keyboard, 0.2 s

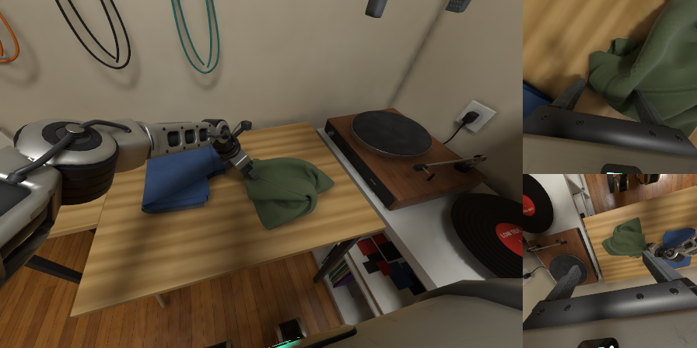R 192 39 312, 0 100 0, -97 0 -24, 110. L -46 486 453, 34 91 25, 59 0 -81, 86. Base. Head -14 49. Camera 1310, 0 75 66, 100 0 0

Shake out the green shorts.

L> x11
